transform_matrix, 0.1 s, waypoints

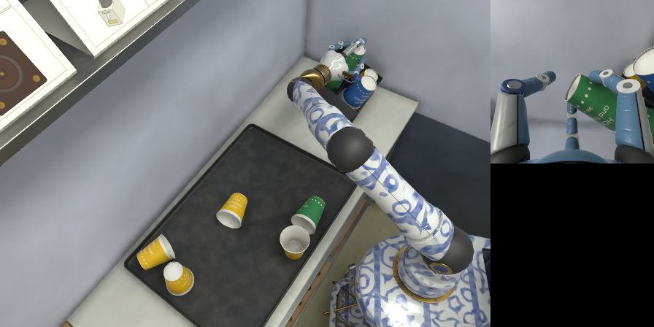R 278 -583 299, -62 -78 -4, 32 -21 -93, 60, tips 0 -37 146, 33 19 147, -33 19 147. Base. Camera 399 397 1111, 15 -54 -83, -98 -16 -7
matrix: -0.720 0.315 -0.619 0.278 0.584 -0.206 -0.785 -0.583 -0.375 -0.926 -0.036 0.299; gripper: 0.060; thumb: 0.000 -0.037 0.146; index: 0.033 0.019 0.147; middle: -0.033 0.019 0.147
base: 0.000 0.000 0.000

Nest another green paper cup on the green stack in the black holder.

matrix: -0.741 0.288 -0.606 0.280 0.565 -0.218 -0.795 -0.589 -0.361 -0.932 -0.001 0.295; gripper: 0.045; thumb: 0.000 -0.038 0.147; index: 0.028 0.018 0.146; middle: -0.030 0.018 0.146
